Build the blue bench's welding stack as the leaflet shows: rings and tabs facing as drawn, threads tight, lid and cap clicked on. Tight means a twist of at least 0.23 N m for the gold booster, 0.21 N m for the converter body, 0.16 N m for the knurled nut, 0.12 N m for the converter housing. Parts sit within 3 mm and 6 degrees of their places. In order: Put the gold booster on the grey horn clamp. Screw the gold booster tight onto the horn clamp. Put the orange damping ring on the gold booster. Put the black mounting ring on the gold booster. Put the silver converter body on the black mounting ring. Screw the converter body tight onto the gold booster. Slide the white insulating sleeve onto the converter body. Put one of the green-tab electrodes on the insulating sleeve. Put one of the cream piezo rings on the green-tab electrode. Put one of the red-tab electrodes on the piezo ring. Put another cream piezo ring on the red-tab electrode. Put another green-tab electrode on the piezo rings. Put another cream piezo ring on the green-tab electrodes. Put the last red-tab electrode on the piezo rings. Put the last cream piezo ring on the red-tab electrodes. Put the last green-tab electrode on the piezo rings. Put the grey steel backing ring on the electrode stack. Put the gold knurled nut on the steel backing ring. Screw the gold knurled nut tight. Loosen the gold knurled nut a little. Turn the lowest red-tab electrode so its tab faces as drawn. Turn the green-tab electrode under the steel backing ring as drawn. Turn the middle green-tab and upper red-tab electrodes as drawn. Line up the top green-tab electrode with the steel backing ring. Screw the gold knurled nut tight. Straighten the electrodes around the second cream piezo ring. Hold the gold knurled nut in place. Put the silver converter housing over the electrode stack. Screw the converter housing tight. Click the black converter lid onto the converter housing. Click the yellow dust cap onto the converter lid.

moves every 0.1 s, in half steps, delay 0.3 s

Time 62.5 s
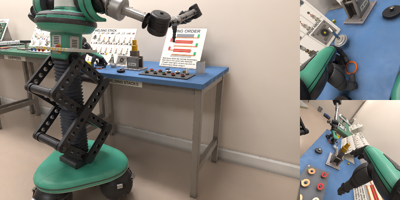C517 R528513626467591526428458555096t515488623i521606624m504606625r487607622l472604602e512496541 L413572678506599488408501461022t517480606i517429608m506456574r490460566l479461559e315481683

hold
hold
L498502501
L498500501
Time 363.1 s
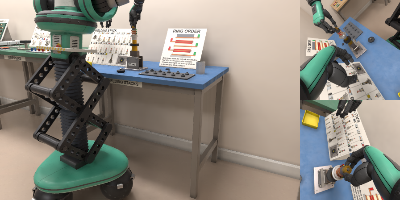C517 R477498668501600500449500586017t516527624i524560625m505559625r490541558l479541553e517451570 L422498706500600500420500561036t515479624i524427626m506428625r490460566l479461560e334480693

R498498497500386500500t495522493i497483494m500491496r500501499l500501499
R500500496500386500500t495516495i497486495m500493497r500501499e457512598
R501500497500388500500t497518494m500492496e447490593
R501500497499422498500t499521493i497486495m500491496r500501499
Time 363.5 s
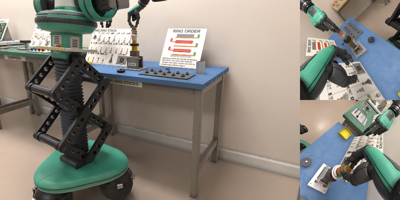C517 R477498668501600501403500526017t518528624i524560626m506559625r490542557l478542552e513459586 L422498706500600500420500561036t515479624i524427626m506428625r490460566l479461560e334480693

R500498500499466498500t500524492i497485494m500489495
hold
Rt500521493i498486495m500491496
Ri498487495
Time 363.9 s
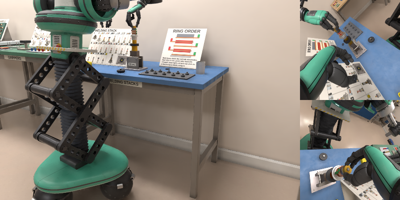C517 R476498668499600501407500463017t515527624i524559626m506559625r490543556l478542551e506459599 L422498706500600500421500561036t515479624i524427626m506428625r490460566l479461560e334480693

R500500500499500498500t500516495i498489496m500493497
Rt500510498i498494498m500496499
Rt500502500i499499500m500499500
Rt500499500i500501500m500501500
